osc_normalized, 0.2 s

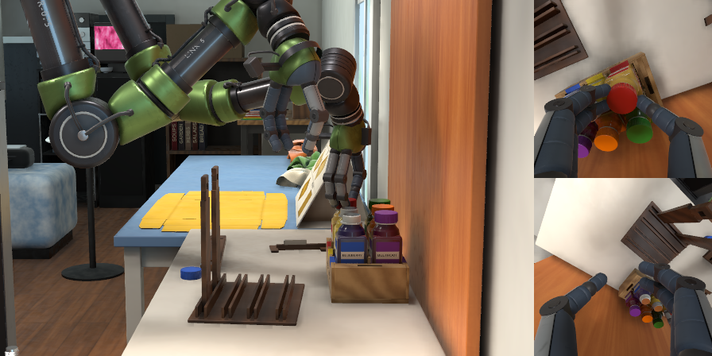R 488 -221 283, 0 0 -100, -64 77 0, 41, tips 0 -30 145, 12 28 147, -12 29 146. L 586 59 147, -4 -6 -100, 51 86 -7, 31, tips 0 24 144, 12 -24 146, -12 -23 146. Base. Camera 475 -1487 425, -2 99 -15, 100 2 0

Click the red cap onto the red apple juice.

[0.000, 0.000, 0.000, 0.000, 0.000, 0.000, 0.35, 0.000, 0.000, 0.000, 0.000, 0.000, 0.000, 0.000, 0.000, 0.000, 0.000, 0.000, 0.000, 0.000, 0.000, 0.000, 0.46, 0.000, 0.021, 0.008, 0.000, -0.028, 0.002, 0.000, -0.029, 0.002, 0.000, 0.000, 0.000]
